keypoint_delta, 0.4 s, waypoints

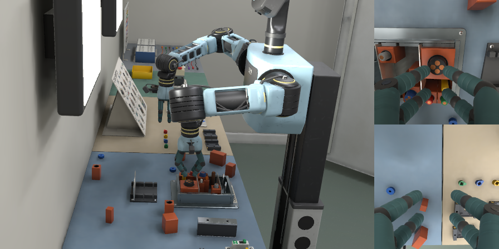R -50 671 1812, 0 100 0, -5 0 100, 37, tips 19 -27 131, 19 27 131, -19 27 131, -19 -27 131. L 53 739 1479, 5 100 -1, -100 5 -6, 16, tips 18 16 131, 19 -16 131, -19 -16 131, -19 16 131. Base. Camera 1722, 2 36 93, 100 -6 0

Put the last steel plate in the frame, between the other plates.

R500500500500500505501500496t500500500i500500500m500499499r500500499 L328509465492498501483501500t500500500i500500500m500499500r500500500 B500500500
